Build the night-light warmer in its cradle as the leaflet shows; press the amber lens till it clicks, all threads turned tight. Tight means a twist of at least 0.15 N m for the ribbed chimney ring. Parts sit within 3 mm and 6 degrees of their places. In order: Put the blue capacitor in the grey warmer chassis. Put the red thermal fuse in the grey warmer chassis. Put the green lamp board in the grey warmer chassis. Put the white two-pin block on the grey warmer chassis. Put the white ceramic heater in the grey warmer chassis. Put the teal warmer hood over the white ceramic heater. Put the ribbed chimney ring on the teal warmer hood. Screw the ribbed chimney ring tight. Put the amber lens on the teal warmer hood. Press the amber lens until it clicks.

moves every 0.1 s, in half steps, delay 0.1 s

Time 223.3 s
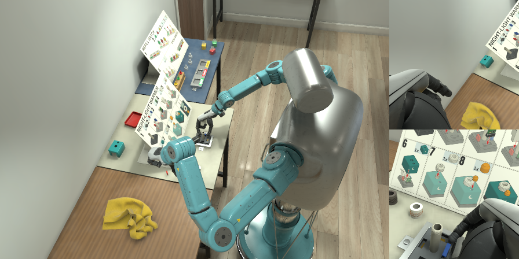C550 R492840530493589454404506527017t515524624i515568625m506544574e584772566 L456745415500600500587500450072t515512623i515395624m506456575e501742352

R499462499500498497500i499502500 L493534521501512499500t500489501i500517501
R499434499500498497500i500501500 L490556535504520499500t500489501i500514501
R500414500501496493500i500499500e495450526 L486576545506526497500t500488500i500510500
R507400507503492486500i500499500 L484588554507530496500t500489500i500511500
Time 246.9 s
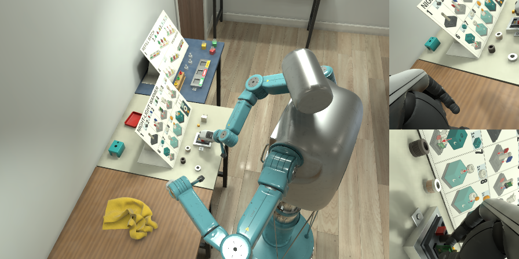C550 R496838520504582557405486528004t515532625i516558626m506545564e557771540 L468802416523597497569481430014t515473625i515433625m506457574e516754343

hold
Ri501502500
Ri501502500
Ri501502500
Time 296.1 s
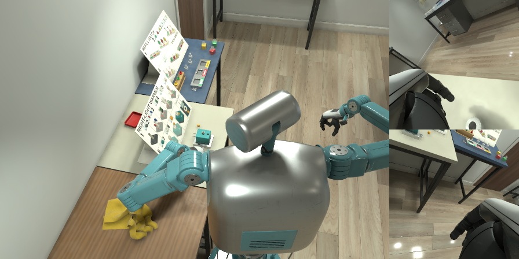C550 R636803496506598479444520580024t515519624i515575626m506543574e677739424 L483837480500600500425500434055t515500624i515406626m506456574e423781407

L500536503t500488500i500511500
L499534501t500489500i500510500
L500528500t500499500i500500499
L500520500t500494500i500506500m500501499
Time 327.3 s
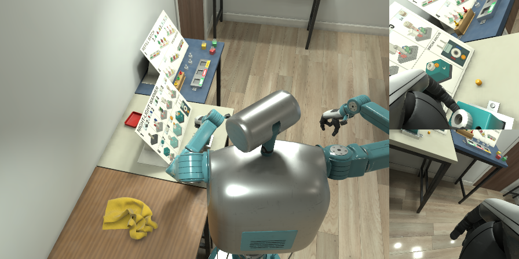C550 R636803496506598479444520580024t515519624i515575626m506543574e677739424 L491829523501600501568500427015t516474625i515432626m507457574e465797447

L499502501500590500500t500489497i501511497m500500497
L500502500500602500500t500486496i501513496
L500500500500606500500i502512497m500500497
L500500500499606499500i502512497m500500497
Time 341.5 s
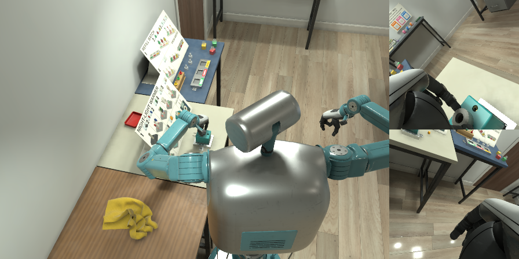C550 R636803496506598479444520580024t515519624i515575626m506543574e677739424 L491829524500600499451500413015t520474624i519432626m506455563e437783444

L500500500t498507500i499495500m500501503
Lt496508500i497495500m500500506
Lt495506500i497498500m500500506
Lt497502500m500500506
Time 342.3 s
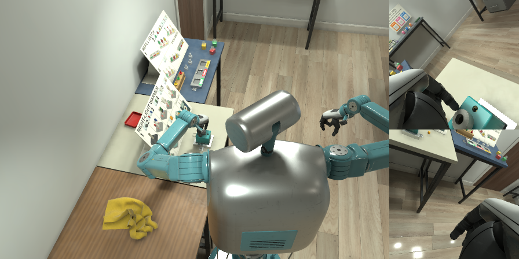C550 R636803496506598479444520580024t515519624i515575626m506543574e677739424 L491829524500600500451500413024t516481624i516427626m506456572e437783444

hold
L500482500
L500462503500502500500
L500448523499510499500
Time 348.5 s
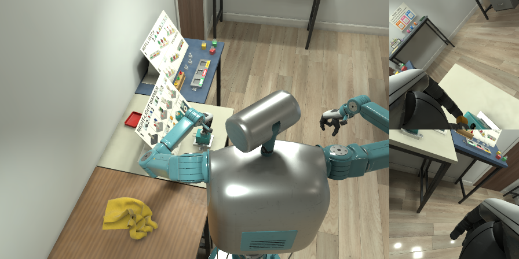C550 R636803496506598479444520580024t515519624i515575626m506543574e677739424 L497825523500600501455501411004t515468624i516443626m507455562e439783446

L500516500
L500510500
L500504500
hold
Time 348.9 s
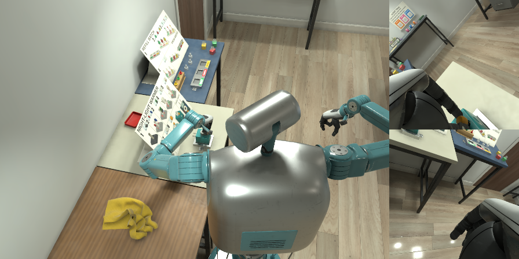C550 R636803496506598479444520580024t515519624i515575626m506543574e677739424 L497828522500600500455500411004t515468624i516443626m507455562e440784445

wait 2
L501500501501498501500
L503502500503498500500
L501504499
L500504500
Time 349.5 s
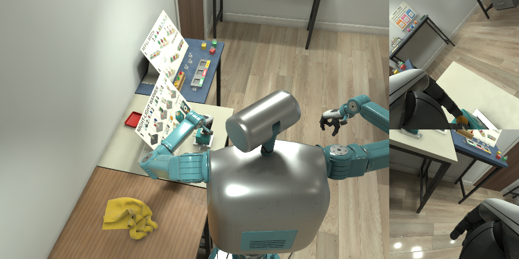C550 R636803496506598479444520580024t515519624i515575626m506543574e677739424 L497828523500600501455501410004t515468624i516443626m507455562e440785444

L500506500
L500508500
L500508500
L500506500
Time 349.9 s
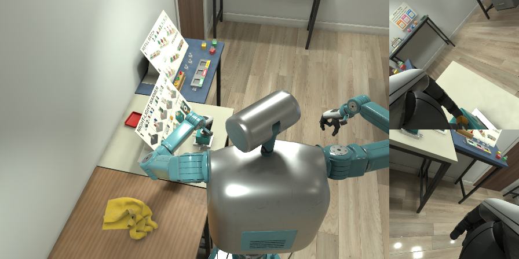C550 R636803496506598479444520580024t515519624i515575626m506543574e677739424 L497830523500600502455502411004t515468624i516443626m507455562e440785444

hold
hold
Lt501495499i501505499
Lt500501500i500501500
Li500499500
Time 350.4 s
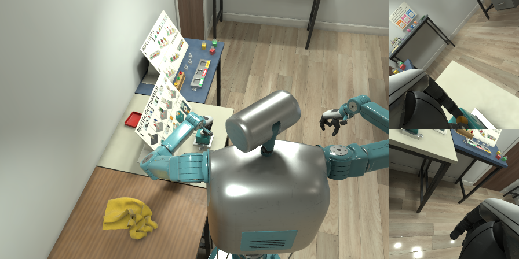C550 R636803496506598479444520580024t515519624i515575626m506543574e677739424 L497830523500600502455502411004t515468624i516443626m507455562e440785444

Lt500502500i500498500
Lt500502500i500497500
Lt500503500i499497500
Lt500506500i499490499m500501504
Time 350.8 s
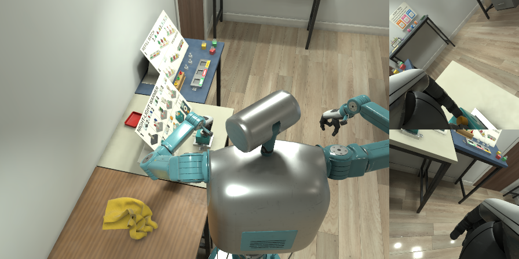C550 R636803496506598479444520580024t515519624i515575626m506543574e677739424 L497830523500600502455502411007t515471624i516442626m507455562e440785444

Lt501506500i499490499
Lt501506500i499491499m500501508
Li500498500m500500504
Li500502500
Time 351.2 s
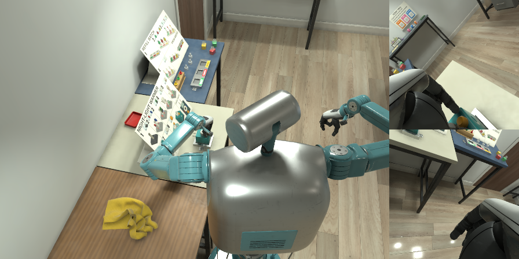C550 R636803496506598479444520580024t515519624i515575626m506543574e677739424 L497830523500600502455501411017t515475624i515432625m507456568e440785444

Lm500500502
L500500500i500502500
L500496500
L500490500m500500502
L500482500t500498500m499500502
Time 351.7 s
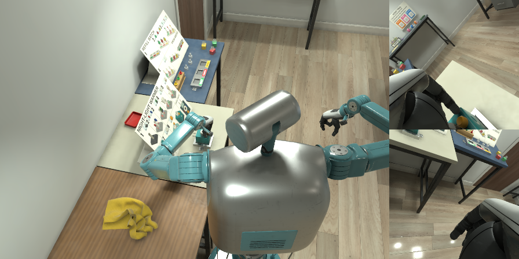C550 R636803496506598479444520580024t515519624i515575626m506543574e677739424 L497830522500600501455501411017t515477624i515434625m507457571e440785444

L500482500t500496500
L500484500t500495500m500500502
L499490501
hold
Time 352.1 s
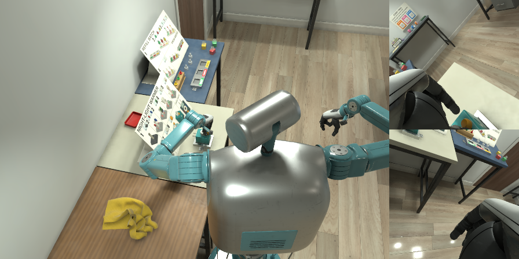C550 R636803496506598479444520580024t515519624i515575626m506543574e677739424 L497827522500600502455502411015t516475624i515434625m506457572e440784444

hold
L500500500
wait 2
L497500494
L493500487
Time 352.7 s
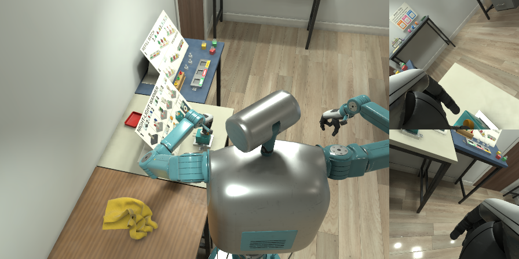C550 R636803496506598479444520580024t515519624i515575626m506543574e677739424 L497826522500600502455502411012t516472624i515434625m507457574e439784445

L491498483
L491498483
L491500483
L491500486
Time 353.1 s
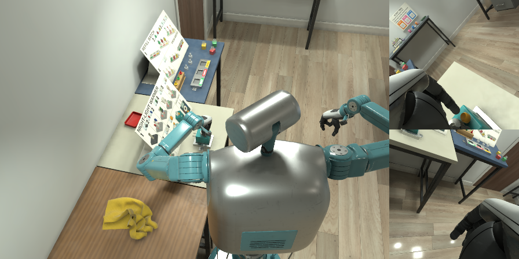C550 R636803496506598479444520580024t515519624i515575626m506543574e677739424 L495826519500600502455502411012t516472624i515434625m507457574e437784442

L494500492
hold
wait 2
L500502500
L500506500
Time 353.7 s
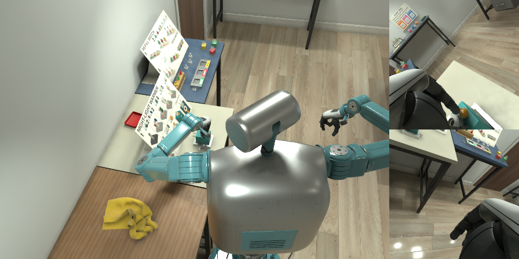C550 R636803496506598479444520580024t515519624i515575626m506543574e677739424 L494826518500600502455502411012t516472624i515434625m507457574e435783440

L500510500
L500510500
L500510500
L501512499
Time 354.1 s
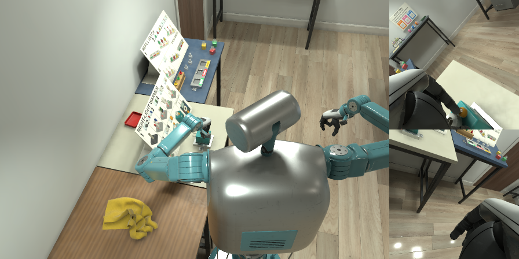C550 R636803496506598479444520580024t515519624i515575626m506543574e677739424 L494827518500600502455502411012t516472624i515434625m507457574e436784440

L500516497
L500518497i500499501
L497520497
L497522497
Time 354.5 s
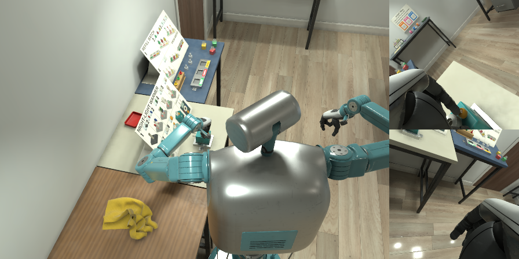C550 R636803496506598479444520580024t515519624i515575626m506543574e677739424 L494827518501600503455503411011t516472624i515436625m507457574e436784440

L497526494i499497501
L499502501500500500500
Li499495502
L500502503
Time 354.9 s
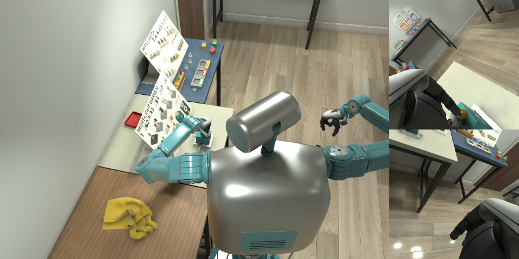C550 R637803496506598479444520580024t515519624i515575626m506543574e677739424 L494827518501600504455504411011t516472624i515437625m507457574e436784440

hold
hold
Li500496500
hold
L500498500
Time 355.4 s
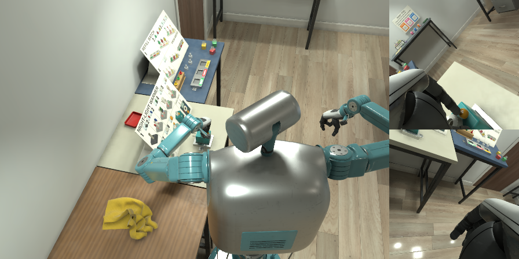C550 R636803496506598479444520580024t515519624i515575626m506543574e677739424 L494827518501600504455504411011t516472624i515435626m507457574e436784440

L500490500
L501478501
L501470501i500502500
L500476500
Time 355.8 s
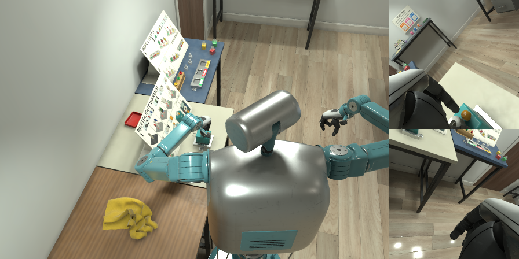C550 R636803496506598479444520580024t515519624i515575626m506543574e677739424 L494825518501600504455504411013t516472624i515431626m507457574e436784440

hold
hold
hold
L500480500499498499500
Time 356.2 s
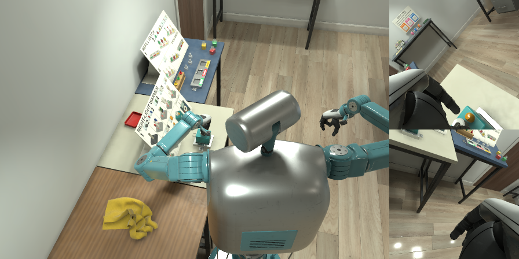C550 R636803496506598479444520580024t515519624i515575626m506543574e677739424 L494822518501600504455504411012t516472624i515433626m507457574e435783441

L499460501497496497500
L490436504493492496500
L475424503487488493500
L449424492482484490500
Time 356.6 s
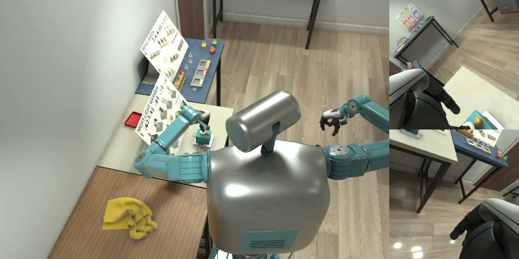C550 R636803496506598479444520580024t515519624i515575626m506543574e677739424 L493812519503600500459502409012t516472624i515434626m507457574e434780443

L423440475480482489500
L408458460480482489500
L405474449480482489500
L406486442480486492500
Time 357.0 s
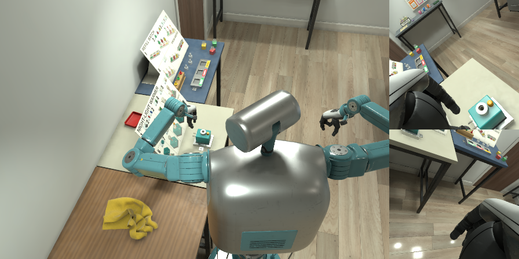C550 R636803496506598479444520580024t515519624i515575626m506543574e677739424 L477801512512599488471492405012t516472624i515434626m507457574e425772440

L409492439482492496500
L414494439487500502500
L422496440490506507500
L437498450494512511500
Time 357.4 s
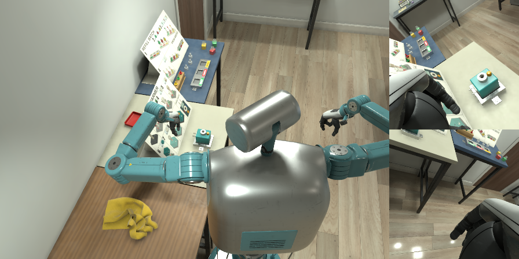C550 R636803496506598479444520580024t515519624i515575626m506543574e677739424 L459799499514596478475482405012t516472624i515434626m507457574e414760425

L456500462499512510500
L477500480500508506500
L493500493500504503500
hold
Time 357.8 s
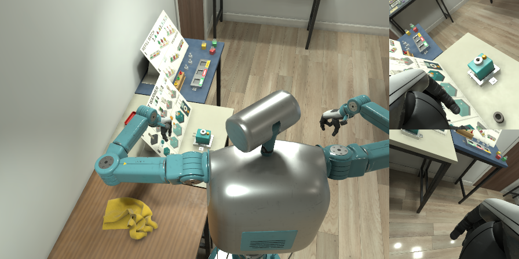C550 R636803496506598479444520580024t515519624i515575626m506543574e677739424 L450799493507597476469479407012t516472624i515434626m507457574e409747416

hold
hold
hold
hold
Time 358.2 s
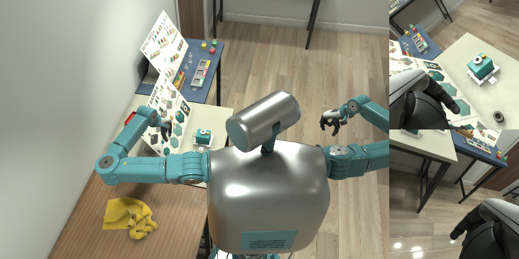C550 R636803496506598479444520580024t515519624i515575626m506543574e677739424 L450799492507597476469479407012t516472624i515434626m507457574e409747416

hold
hold
hold
hold
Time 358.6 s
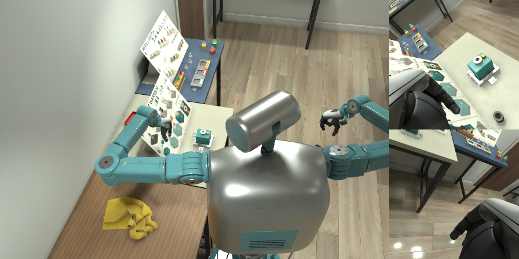C550 R636803496506598479444520580024t515519624i515575626m506543574e677739424 L450799492507597476469479407012t516472624i515434626m507457574e409747416

hold
hold
hold
hold
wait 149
done
